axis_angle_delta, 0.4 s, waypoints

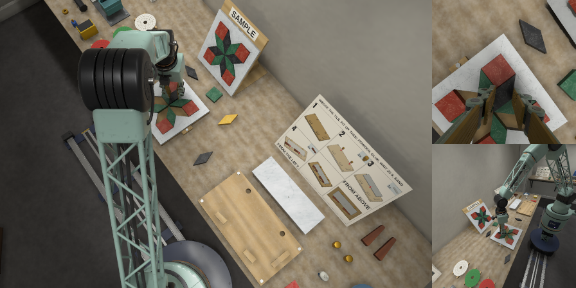R 653 -486 54, 0 0 -100, -71 -70 0, 37. Base. Camera 23 -239 1272, 27 -19 -94, -61 -79 -1

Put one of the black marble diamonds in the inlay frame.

position: -0.1 -0.1 -0.2; rotation: -0.06 -0.17 -0.98 0.5; gripper: 2.8
base: 0.1 0.0 0.0
